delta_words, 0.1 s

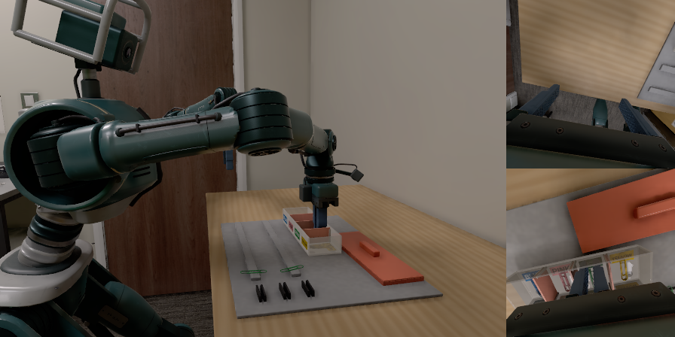R 151 279 761, 1 100 -1, 15 -1 -99, 10. L -84 159 1082, 0 100 0, 16 0 -99, 110. Base. Camera 305, 0 16 99, 100 2 0

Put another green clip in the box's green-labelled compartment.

R right 0 open 15 L right 0 B500500500
